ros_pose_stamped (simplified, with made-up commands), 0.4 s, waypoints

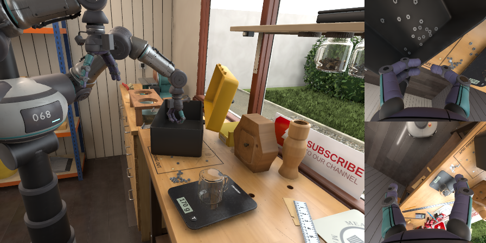R 324 23 357, 0 0 -100, 0 100 0, 83, tips 0 -50 96, 8 49 97, -8 49 97. L 347 349 142, 0 0 -100, 92 -38 0, 13, tips 0 13 84, 8 -11 85, -8 -12 84. Camera 722 -346 462, -42 83 -37, 89 46 3
right_pose: {position: {x: 0.3242, y: 0.0226, z: 0.3574}, orientation: {x: 0.001, y: -1.000, z: 0.000, w: 0.000}}
right_gripper: {position: 0.0832}
right_thumb: {thumb_x: 0.0000, thumb_y: -0.0498, thumb_z: 0.0961}
right_index: {index_x: 0.0076, index_y: 0.0490, index_z: 0.0969}
right_middle: {middle_x: -0.0076, middle_y: 0.0490, middle_z: 0.0969}
left_pose: {position: {x: 0.3469, y: 0.3486, z: 0.1422}, orientation: {x: 0.831, y: 0.556, z: 0.001, w: 0.000}}
left_gripper: {position: 0.0130}
left_thumb: {thumb_x: 0.0000, thumb_y: 0.0128, thumb_z: 0.0837}
left_index: {index_x: 0.0076, index_y: -0.0114, index_z: 0.0851}
left_middle: {middle_x: -0.0076, middle_y: -0.0115, middle_z: 0.0840}

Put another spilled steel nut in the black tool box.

right_pose: {position: {x: 0.3245, y: 0.0228, z: 0.3573}, orientation: {x: 0.001, y: -1.000, z: 0.000, w: 0.000}}
left_pose: {position: {x: 0.3849, y: 0.3040, z: 0.0952}, orientation: {x: 0.918, y: 0.396, z: 0.000, w: -0.001}}
left_thumb: {thumb_x: 0.0000, thumb_y: 0.0130, thumb_z: 0.0841}
left_index: {index_x: 0.0076, index_y: -0.0115, index_z: 0.0851}
left_middle: {middle_x: -0.0076, middle_y: -0.0118, middle_z: 0.0842}
